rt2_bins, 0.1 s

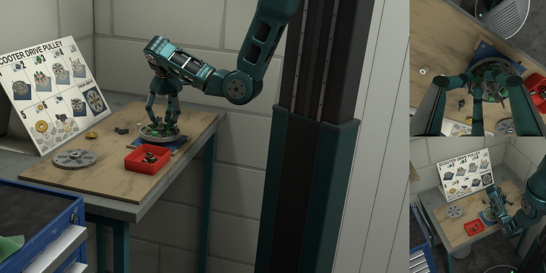R 144 -361 74, 0 0 -100, 87 49 0, 25, tips 0 -18 151, 19 11 153, -20 11 152. Base. Camera 1057 730 594, -66 -66 -37, -72 69 6

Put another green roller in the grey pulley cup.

0 132 128 139 128 128 140 182 128 124 128 130 129 128 126 129 128 128 128 128
